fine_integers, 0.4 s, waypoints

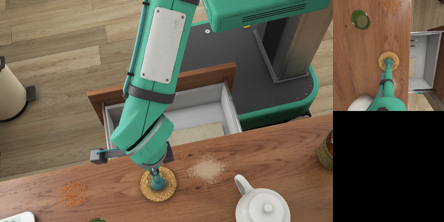R 413 541 204, 0 -1 -100, 9 -100 0, 0. Camera 393 800 1074, -4 -45 -89, -97 22 -7
41310,54082,20379,31336,1376,-17,0

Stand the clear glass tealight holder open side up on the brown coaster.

41262,54061,20364,31331,1388,-19,4000
